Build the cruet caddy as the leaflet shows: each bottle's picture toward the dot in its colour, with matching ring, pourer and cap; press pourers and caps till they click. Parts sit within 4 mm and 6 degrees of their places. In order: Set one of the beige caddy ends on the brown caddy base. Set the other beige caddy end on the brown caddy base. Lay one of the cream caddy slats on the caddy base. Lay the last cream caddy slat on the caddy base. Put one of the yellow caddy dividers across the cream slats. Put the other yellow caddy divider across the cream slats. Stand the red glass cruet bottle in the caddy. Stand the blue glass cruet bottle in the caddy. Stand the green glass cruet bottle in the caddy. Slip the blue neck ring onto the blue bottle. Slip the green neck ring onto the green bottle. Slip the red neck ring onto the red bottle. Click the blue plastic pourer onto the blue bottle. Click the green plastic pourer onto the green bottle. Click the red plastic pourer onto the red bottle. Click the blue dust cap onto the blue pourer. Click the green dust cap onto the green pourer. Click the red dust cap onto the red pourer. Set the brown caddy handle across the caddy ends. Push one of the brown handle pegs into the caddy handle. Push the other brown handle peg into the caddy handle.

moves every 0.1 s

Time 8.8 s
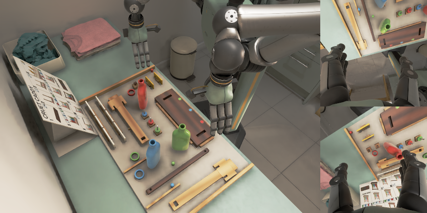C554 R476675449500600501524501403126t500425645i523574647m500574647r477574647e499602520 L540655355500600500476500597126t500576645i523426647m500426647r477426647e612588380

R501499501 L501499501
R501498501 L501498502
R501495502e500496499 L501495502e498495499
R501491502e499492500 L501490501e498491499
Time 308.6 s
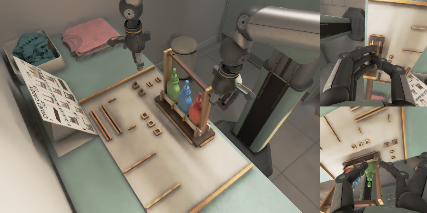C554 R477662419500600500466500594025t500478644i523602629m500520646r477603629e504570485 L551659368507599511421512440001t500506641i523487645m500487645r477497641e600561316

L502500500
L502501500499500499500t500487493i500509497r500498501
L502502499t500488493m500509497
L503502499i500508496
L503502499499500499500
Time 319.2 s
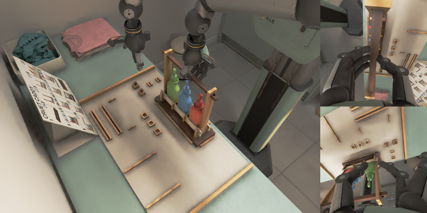C554 R477662419500600500466500594025t500478644i523602629m500520646r477603629e504570485 L530660399505600506419508442012t500515644i523485646m500485646r477485646e578560348

hold
hold
R502504502500503500500t500495501m500505501 L502500500t500490496i500506498m500506498r500506498
R501509505500508500500 Lt500499500i500501500m500501500r500501500
R500517508500514500500m500504500 Lt500501500i500499500m500499500r500499500
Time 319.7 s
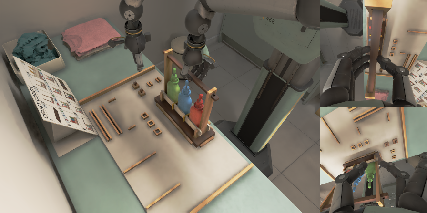C554 R477664419500600500469500595028t500476645i523602629m500522647r477603629e503572486 L530660399505600506419508442013t500516644i523485646m500485646r477485646e578561348

R500524511501519500500t500498500
R501532515501524500500 Lt500500499i500499500m500499500r500499500
R500536516500528500500 Lt500501500i500499500m500499500r500499500
R500538517501529500500 Lt500505500i500495500m500495500r500494500
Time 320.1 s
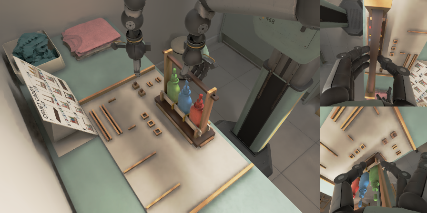C554 R477678426501600501506499600034t500473645i523602629m500525646r477603629e501580489 L530660399505600506419508442017t500518644i523483646m500483646r477483646e578561348

R500537518501529500500 Lt500507500i500495500m500494500
R500538518501530501500 L502495499
R500537518501529501500e498521505 L502489499t500503500
R500537518501529500500e499518506 L503481498t500501501i500499500m500499500
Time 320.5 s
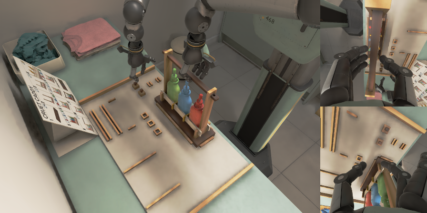C554 R476695434501600503549497587034t500473645i523602629m500525646r477603629e500590493 L530658399505600506419508442028t500524644i523479646m500478646r477478646e579559347

R500537517500529501500 L506476494i500499500
R500536515501526501500 L512476486
R500533513501522501500 L519479478500500501500e519484481
R501527509500515500500 L528489468499500501500
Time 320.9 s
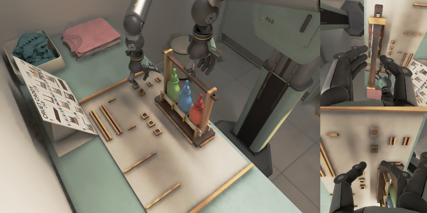C554 R476709440502600503576497565034t500473645i523602629m500525646r477603629e500598495 L533650395505600506419507442029t500524645i523478646m500478646r477478646e586553342

R502520505500510500500 L535498461
R501513502 L539505458499500501500
R501507500500501501500 L541509458
R502503500 L543512460499500501500e534503463
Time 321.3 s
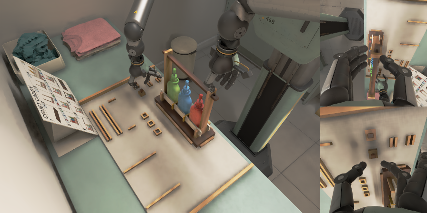C554 R476718442502600503584497554034t500473645i523602629m500525646r477603629e500602494 L550650376503600505419505442029t500524645i523478646m500478646r477478646e599553324

L543513461e536504466
R501499501 L542514459499500501500e538508466
L539515458e539511468
L535515457499500500500e540513471
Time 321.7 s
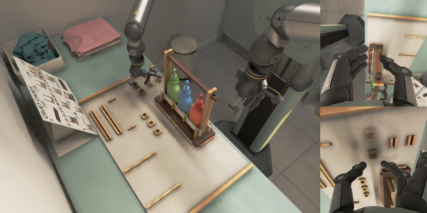C554 R476719442501600503584497554034t500473645i523602629m500525646r477603629e500602494 L568657358501600504419503442029t500524645i523478646m500478646r477478646e617555309

L531514458499500500500e539515475
L526512464e534513481
L521509473499500501500
L514505484
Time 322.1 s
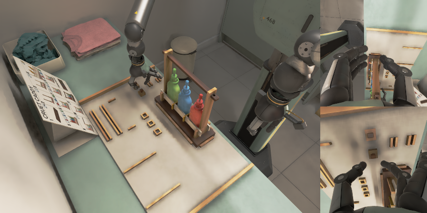C554 R476718442501600503584497554034t500473645i523602629m500525646r477603629e500603494 L579663343500600503419501442029t500524645i523478646m500478646r477478646e633561299

L508502491
hold
hold
hold
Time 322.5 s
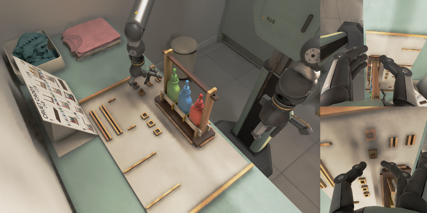C554 R476718442501600503584497554034t500473645i523602629m500525646r477603629e500602494 L580664340499600503419501442029t500524645i523478646m500478646r477478646e635562298

hold
hold
hold
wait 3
R501502500t500504500m500497500
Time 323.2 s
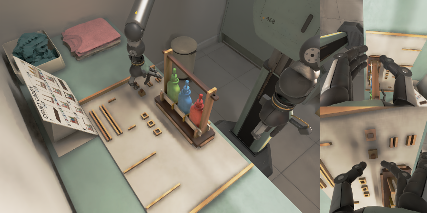C554 R476719442501600503584497554034t500473645i523602629m500525646r477603629e500602494 L580664340500600503419501442029t500524645i523478646m500478646r477478646e635562298

R501506500t500503499m500497499
R501512501501499500500t500511497i500497503m500485496r500496503
R500516501t500502500i500501500m500499500r500500501
R500516500t500503500i500499500m500496500
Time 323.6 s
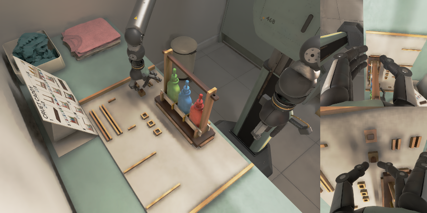C554 R475725442502600504583497555020t500479644i523602630m500518645r477601631e500605492 L580664340499600503419501442029t500524645i523478646m500478646r477478646e635562298

R501513500t500510497i500497502m500488496r500497503
R501509500t500501501i500501499m500500501r500501499
R502504500t500502501m500500502
Rt500503499i500505496m500495499r500501499
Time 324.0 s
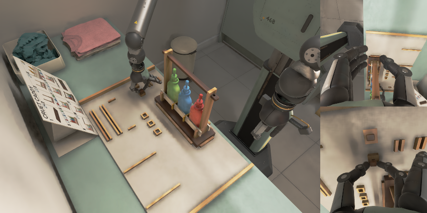C554 R475728442501600504583497555016t500482644i523598633m500516646r477601631e499608490 L580664340500600503419501442029t500524645i523478646m500478646r477478646e635562298

R501500500t500514495i500501499m500478491r500496504
Rt500523489i500496503m500467481r500494505
Ri500493506r500494505
Rt500522489i500494505m500469482r500494505
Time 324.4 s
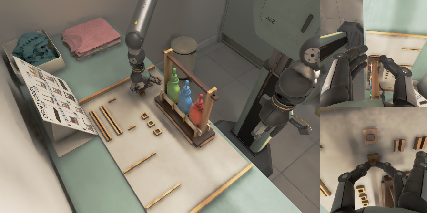C554 R475728442501600504583497555010t500485643i523596635m500512645r477596635e499608490 L580664340499600503419501442029t500524645i523478646m500478646r477478646e635562298

Ri500493505r500493505
Ri500494504
R501498500t500521490r500495503
R501494500i500495503r500495503
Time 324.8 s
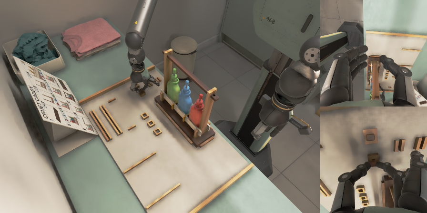C554 R475728442501600504583497555009t500485643i523589640m500512645r477589640e499608490 L580664340500600503419501442029t500524645i523478646m500478646r477478646e635562298

R501490501i500495503r500494503
R501485501
R501482500i500497502r500495503
R501483500i500498501r500495502
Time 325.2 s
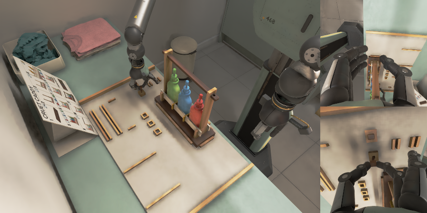C554 R475722442501600504584497555009t500485643i523585642m500512645r477583643e500605493 L580664340500600503419501442029t500524645i523478646m500478646r477478646e635562298

R502488500
R501493500
Ri500499500r500498501
hold
Ri500498501
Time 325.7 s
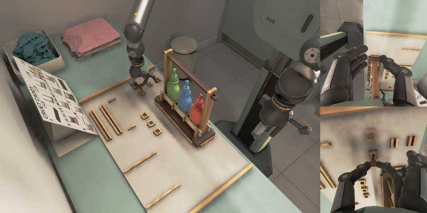C554 R475719442501600504583497555009t500485643i523581644m500512645r477578645e500603494 L580664340500600503419501442029t500524645i523478646m500478646r477478646e635562298

Ri500497501
hold
R501499501
Ri500498501
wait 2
R501493500
R501485500e500491499 Le499500500
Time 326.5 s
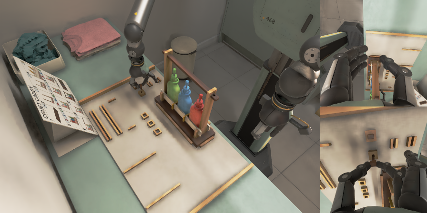C554 R475719443501600504583497555009t500485643i523578645m500512645r477578645e500603494 L580664340500600503419501442029t500524645i523478646m500478646r477478646e635562298

R501474500
R501464501501500500500
R502455500
R502449499
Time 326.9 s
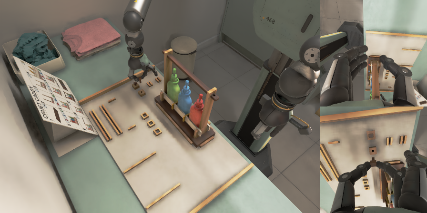C554 R475707443501600504583497555009t500485643i523578645m500512645r477578645e501596498 L580664340500600503419501442029t500524645i523478646m500478646r477478646e635562298

R501447500
R501447500e505476506
R501446499e505472502
R503447499e506468499
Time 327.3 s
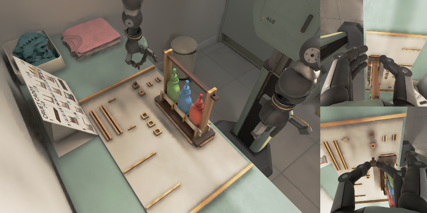C554 R475681442501600504583497555009t500485643i523578645m500512645r477578645e504585502 L580664340500600503419501442029t500524645i523478646m500478646r477478646e635562298

R507449497e508464497
R514452495e509465496
R523455491e510467496
R531459486e511466493
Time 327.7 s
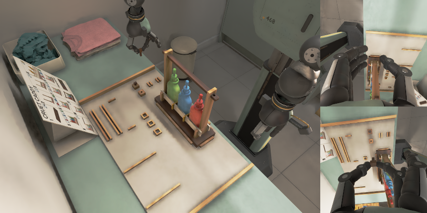C554 R481660440501600504583497555009t500485643i523578645m500512645r477578645e508570502 L580664340500600503419501442029t500524645i523478646m500478646r477478646e635562298

R538468481e509472488
R541475474501499500500e507473482
R541483467e505474472
R539491461e502479465
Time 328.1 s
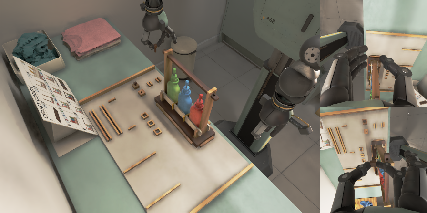C554 R497649429500600505583497555009t500485643i523578645m500512645r477578645e512558495 L580663340499600503419501442029t500524645i523478646m500478646r477478646e635562298

R537497456e499487459
R537501453e497492454
R537502452e499494450 L501499501
R537502453e502496450
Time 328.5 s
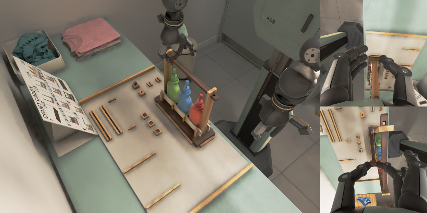C554 R513648408500600505583497555009t500485643i523578645m500512645r477578645e512553475 L580664340500600503419501442029t500524645i523478646m500478646r477478646e635562298

R538501454499499500500e505497450
R539500455e508498450
R541498459e511498452
R543497464500500500500e514499456
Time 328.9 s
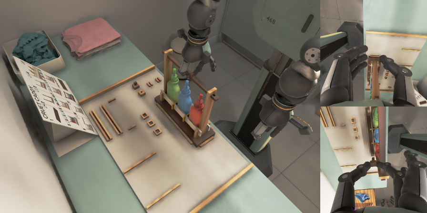C554 R529649388500600505583497556009t500485643i523578645m500512645r477578645e515551453 L580664340499600503419501442029t500524645i523478646m500478646r477478646e635562298

R543496469e515499461
R541497475e515500467
R532500483e511501475
R521504490
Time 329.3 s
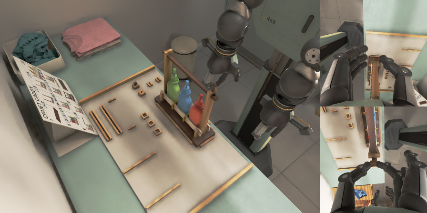C554 R546648376499600506583498556009t500485643i523578645m500512645r477578645e522550439 L581664340499600503419501442029t500524645i523478646m500478646r477478646e635562298

R510505497
R502505501
hold
R500500502
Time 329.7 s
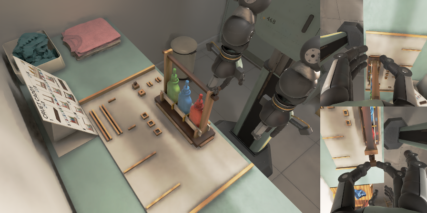C554 R548650375499600505583498556009t500485643i523578645m500512645r477578645e522552436 L580664340499600503419501442029t500524645i523478646m500478646r477478646e635562298

hold
hold
hold
hold
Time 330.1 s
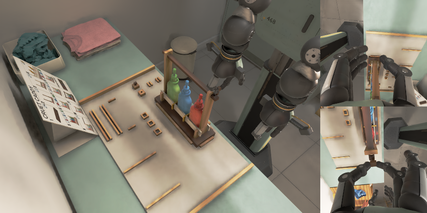C554 R549650375499600505583498556009t500485643i523578645m500512645r477578645e522552436 L581664340499600503419501442029t500524645i523478646m500478646r477478646e635562298

R499500503
hold
hold
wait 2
R499500503
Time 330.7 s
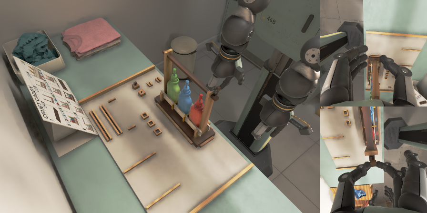C554 R548650375500600505583497556009t500485643i523578645m500512645r477578645e522552436 L580664340499600503419501442029t500524645i523478646m500478646r477478646e635562298

R497500504499500500500
R496500504
R496500503499499500500
R498501503
